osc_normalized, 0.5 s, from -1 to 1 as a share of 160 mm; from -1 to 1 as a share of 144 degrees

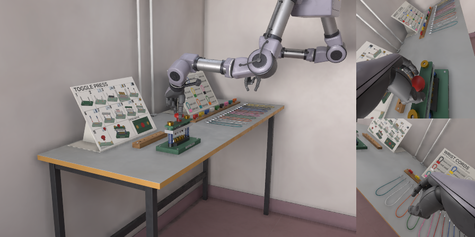R 352 -299 182, -4 13 -99, 96 26 0, 13, tips 15 27 125, 22 67 126, 5 43 74, -11 40 66, -27 38 59. L 466 312 143, -1 1 -100, -61 79 2, 50, tips 15 -14 125, 23 -79 125, 5 -79 125, -11 -41 64, -27 -38 59. Base. Camera -310 1688 496, 48 -85 -23, -87 -49 0

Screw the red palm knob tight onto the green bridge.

[0.000, 0.000, 0.000, 0.000, 0.000, 0.000, 0.72, 0.000, 0.000, 0.000, 0.000, 0.000, 0.000, 0.000, 0.000, 0.000, 0.000, 0.000, 0.000, 0.000, 0.000, 0.000, 0.004, 0.008, -0.002, -0.002, -0.001, 0.417, -0.02, 0.000, 0.000, 0.000, 0.000, 0.000, 0.000, 0.000, 0.000, 0.000, 0.001, 0.006, 0.006, 0.000, 0.000, 0.000, 0.000, 0.000, 0.000]
